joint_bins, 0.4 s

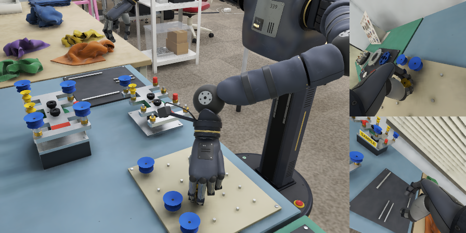R joints 115 74 -112 112 -107 61 -136, 536 -348 183, 0 0 -100, 100 0 0, 37, tips 15 21 124, 24 72 125, 6 73 125, -10 40 66, -21 39 59. L joints 92 45 -115 83 56 -73 106, 630 366 18, 0 0 -100, -57 -82 0, 6, tips 15 -36 124, 24 -56 125, 6 -57 125, -10 -40 62, -21 -39 56. Torso joints 643. Base. Camera 934 791 547, -42 -74 -52, -87 49 1

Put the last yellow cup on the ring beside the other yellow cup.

128 128 128 128 128 128 128 98 128 128 128 128 128 128 128 128 128 128 128 128 128 128 128 133 130 131 132 130 123 125 0 128 128 128 128 128 128 128 128 128 128 128 126 128 128 126 128 128 128 128
